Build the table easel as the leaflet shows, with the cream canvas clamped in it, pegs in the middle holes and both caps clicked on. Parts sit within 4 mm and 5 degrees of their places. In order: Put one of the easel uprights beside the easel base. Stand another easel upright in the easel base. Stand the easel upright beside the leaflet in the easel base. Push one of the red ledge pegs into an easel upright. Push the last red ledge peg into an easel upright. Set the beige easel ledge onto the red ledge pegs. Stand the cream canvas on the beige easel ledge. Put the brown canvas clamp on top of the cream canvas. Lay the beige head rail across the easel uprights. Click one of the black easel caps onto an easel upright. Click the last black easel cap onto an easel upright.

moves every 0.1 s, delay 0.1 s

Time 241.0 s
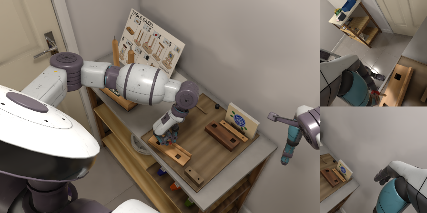C549 R596677370501600500552499586119t521486652i530630654m506630655e591608232 L507754425526597497593476527000t522455653i525428655m509445579e413678449

L464496538518510498500e467466510
L464497538517510498500e463477506
L464498538517510498500e461484503
L464497539518510497500e458485501
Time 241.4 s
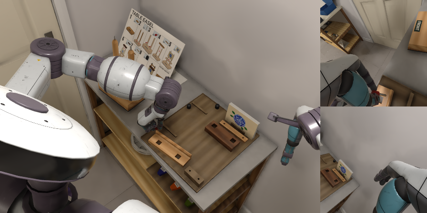C549 R596677370501600500552500586119t521486652i530630654m506630655e591608232 L495753439530595513595469508000t522455653i525428655m509445579e403669452

L463497539518510497500e457486499
L462498539517510497500e455489498
L462497541518510497500e453489495
L462498542518510497500
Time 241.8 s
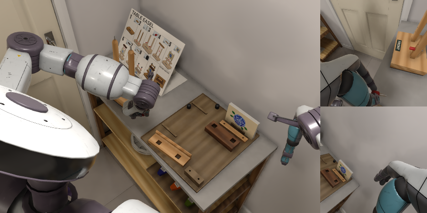C549 R596677370501600500552499586119t521486652i530630654m506630655e591608232 L480751457537588531593465486000t522456653i525428655m509445579e385663452

L462496544518509497500
L461498543517509497500
L460499544518509496500
L460498544518510496500
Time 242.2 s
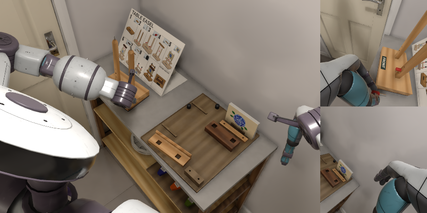C549 R596677370501600500552499586119t521486652i530630654m506630655e591608232 L465749475546577544588467466000t522456653i525428655m509445579e365660448

L460498544518510496500
L460498545518510496500
L460499545518509496500e457499478
L461501545517509496500
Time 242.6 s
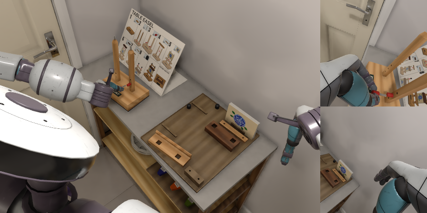C549 R596677370501600500552499586119t521486652i530630654m506630655e591608232 L450748494557562554580474446000t522455653i525428655m509445579e344660440

L462504544515508497500
L466511540512506497500
L473517534508504498500
L483521526505502499500
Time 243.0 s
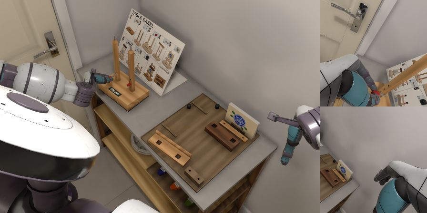C549 R596677370501600500552499586119t521486652i530630654m506630655e591608232 L436750510565550558573482434000t522455653i525428655m509445579e331660432

L492519519
L499515511
L502508505
L501503502
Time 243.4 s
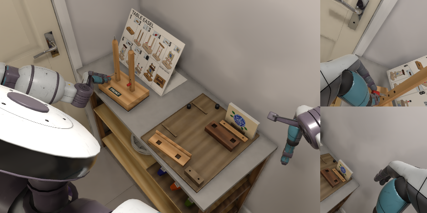C549 R596677370501600500552499586119t521486652i530630654m506630655e591608232 L433757517566548558572484432000t522455653i525428655m509445579e332663433

hold
hold
L500501500
hold
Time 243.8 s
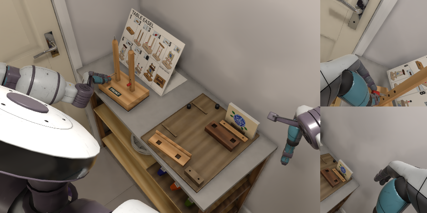C549 R596677370501600500552499586119t521486652i530630654m506630655e591608232 L433757517566548558572484433000t522455653i525428655m509445579e333664433

hold
hold
L501500500
L502500501500499500500
L503500502500498500500t503490497i501511496m500499500
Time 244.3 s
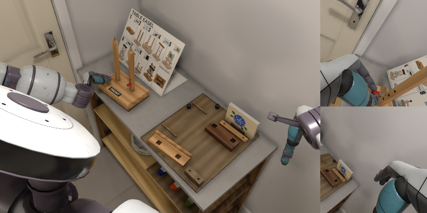C549 R596677370501600500552499586119t521486652i530630654m506630655e591608232 L434757517565548558572484433000t522455653i525428655m509445579e333664433

L504500503500498500500
L504500504
L504500504500499500500
L504500504
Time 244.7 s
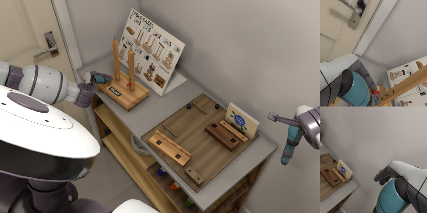C549 R596677370501600500552499586119t521486652i530630654m506630655e591608232 L435757519564548560573484434000t522456653i524428654m509444579e335664435

L505500504
L500500500
hold
hold
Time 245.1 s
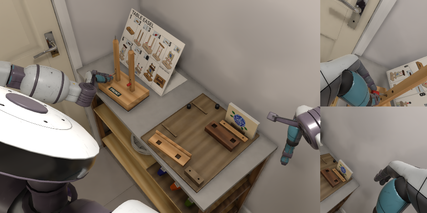C549 R596677370501600500552499586119t521486652i530630654m506630655e591608232 L435757519564548560574484435000t522456653i524428654m509444579e336665435

hold
hold
hold
L499499498
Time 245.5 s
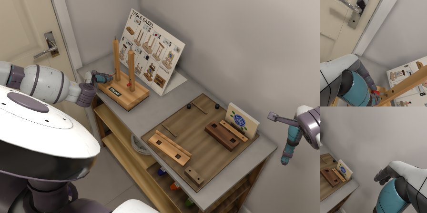C549 R596677370501600500552499586119t521486652i530630654m506630655e591608232 L435757519564548560574484435000t523456653i524428654m509444579e336665435

L497499496
hold
L498500498
hold
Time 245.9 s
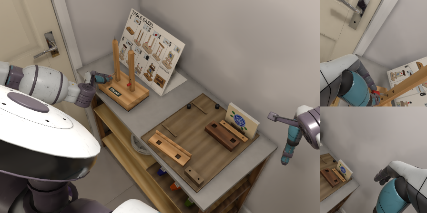C549 R596677370501600500552499586119t521486652i530630654m506630655e591608232 L435757518564548560574484435000t523456653i524428654m509444579e335665434

hold
hold
L500500501
L501500501
L502499502500501500500
